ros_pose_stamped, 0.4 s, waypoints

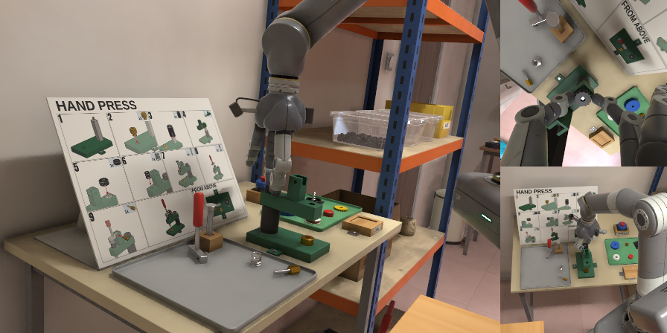R 514 -79 129, 0 -1 -100, 23 -97 1, 30, tips 0 -28 176, 30 122 160, 0 25 179, -30 120 161. Camera 508 816 343, 6 -98 -21, -99 -8 9
pose: {position: {x: 0.5139, y: -0.0793, z: 0.1288}, orientation: {x: 0.993, y: 0.116, z: 0.001, w: 0.003}}
gripper: {position: 0.0297}
thumb: {thumb_x: 0.0000, thumb_y: -0.0282, thumb_z: 0.1763}
index: {index_x: 0.0303, index_y: 0.1220, index_z: 0.1595}
middle: {middle_x: 0.0000, middle_y: 0.0249, middle_z: 0.1786}
ring: {ring_x: -0.0303, ring_y: 0.1195, ring_z: 0.1615}

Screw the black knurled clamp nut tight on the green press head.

pose: {position: {x: 0.5125, y: -0.0793, z: 0.1287}, orientation: {x: 0.961, y: -0.278, z: 0.001, w: 0.000}}
gripper: {position: 0.0113}
thumb: {thumb_x: 0.0000, thumb_y: -0.0131, thumb_z: 0.1705}
index: {index_x: 0.0303, index_y: 0.1137, index_z: 0.1663}
middle: {middle_x: 0.0000, middle_y: 0.0026, middle_z: 0.1695}
ring: {ring_x: -0.0303, ring_y: 0.1134, ring_z: 0.1660}
